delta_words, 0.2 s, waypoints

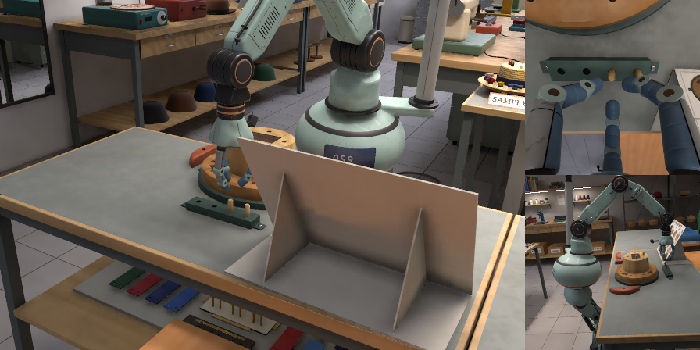R -58 496 1125, 1 100 1, 50 0 -87, 27, tips 0 -21 147, 19 11 146, -19 11 147. Base. Camera 591, 1 39 92, 100 -2 0

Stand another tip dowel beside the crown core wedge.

R left 1 down 11 near 2 tipnear 1 open 1t500500500i500500500m500500500 B500500500
